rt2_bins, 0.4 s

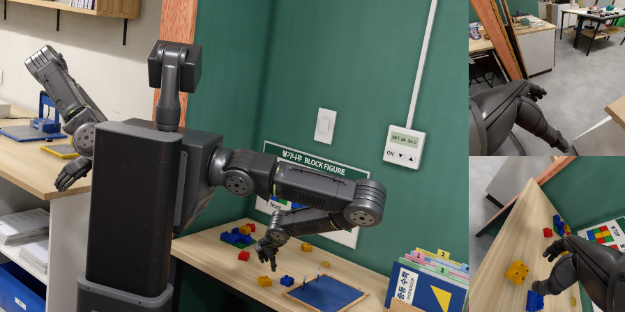R 317 -267 62, 22 -21 -95, 74 67 2, 46, tips 13 10 104, 20 69 105, 5 68 105, -8 34 55, -18 33 50. L 289 414 196, 42 40 -82, 85 -48 21, 81, tips 13 10 103, 18 -89 104, 3 -89 105, -11 -90 102, -24 -88 86. Base. Camera -1241 -542 790, 93 26 -25, 29 -95 12

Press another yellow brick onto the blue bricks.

0 116 128 124 137 139 137 109 128 128 128 128 128 128 128 128 128 128 128 128 128 128 128 128 128 128 128 128 128 0 128 128 128 128 128 128 128 128 128 128 128 128 128 128 128 128 128 128
